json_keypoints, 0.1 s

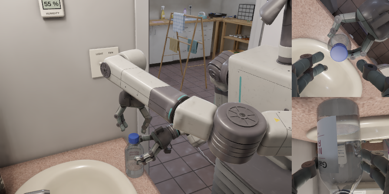R 474 -223 91, 94 -3 -35, 3 100 1, 63, tips 0 -40 145, 12 40 146, -12 40 146. L 481 -217 208, 0 0 -100, -71 71 0, 56, tips 0 37 146, 12 -36 147, -12 -36 147. Camera 733 448 649, -37 -83 -41, -91 41 0
{"right": {"points": [361.6, -219.5, 132.7, 472.7, -264.5, 91.0, 475.5, -181.8, 91.4], "thumb": [0.0, -39.9, 145.3], "index": [11.5, 40.0, 146.3], "middle": [-11.5, 39.9, 146.1]}, "left": {"points": [481.3, -216.4, 328.0, 454.1, -190.3, 208.0, 507.5, -243.7, 208.0], "thumb": [0.0, 36.8, 145.8], "index": [11.5, -35.8, 146.7], "middle": [-11.5, -35.8, 146.7]}}

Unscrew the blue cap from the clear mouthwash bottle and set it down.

{"right": {"points": [361.6, -219.8, 130.3, 472.9, -257.6, 88.6, 475.3, -189.3, 88.9], "thumb": [0.0, -8.5, 136.5], "index": [11.5, 14.0, 141.4], "middle": [-11.5, 13.9, 141.1]}, "left": {"points": [481.3, -216.4, 327.9, 453.8, -190.0, 207.9, 507.7, -243.8, 207.9], "thumb": [0.0, 37.1, 145.9], "index": [11.5, -36.2, 146.1], "middle": [-11.5, -36.2, 146.1]}}
